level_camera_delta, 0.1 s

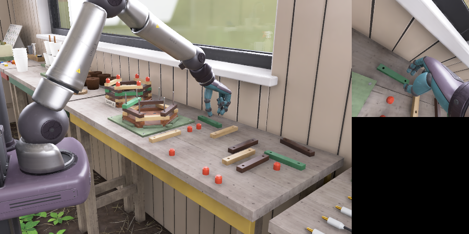R 143 366 1137, 0 100 0, 84 0 54, 33, tips 15 22 124, 24 71 125, 6 70 125, -10 40 66, -22 39 60. Base. Camera 422, 0 32 95, 100 1 0

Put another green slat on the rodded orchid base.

R504502499500499500501t500500500i500500500m499501500r500501500l500500500 B500500500
